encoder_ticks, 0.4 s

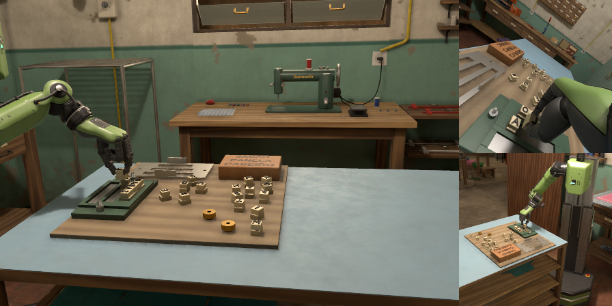R joints -20 37 137 -82 54, 381 -310 83, 13 -5 -99, 86 -49 14, 7, tips 15 32 124, 15 63 126, 6 44 71, -10 41 63. Torso joints 734. Base. Camera 296 -1374 407, 32 91 -27, 94 -34 -3
1822,2470,3610,1120,2667,7,15,32,124,15,63,126,6,44,71,-10,41,63,734,0,0,2048

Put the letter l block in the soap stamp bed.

1799,2474,3587,1171,2704,0,15,34,124,15,61,125,6,44,71,-10,41,63,734,0,0,2048
